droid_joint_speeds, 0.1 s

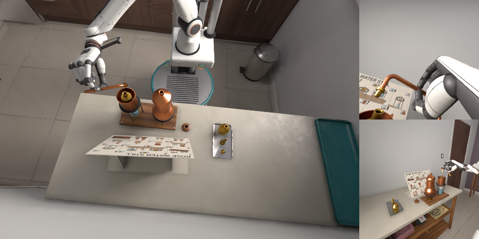R joints 59 20 104 -48 -86 93, 607 -380 307, 80 25 -54, 58 -15 80, 0, tips 25 53 154, 26 79 156, 9 64 89, -14 61 80, -31 59 73. Torso joints 395. Base. Camera 961 -65 940, -36 3 -93, -4 100 5

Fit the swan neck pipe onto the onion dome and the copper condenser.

[-0.19, -0.33, 0.70, 1.02, -0.40, -0.58, 1.00, 0.000, 0.000, 0.000, 0.000, 0.000, 0.000, 0.000, 0.000, 0.000, 0.000, 0.000, 0.000, 0.000, 0.000, 0.000, 0.000, 0.000, 0.000, 0.00]
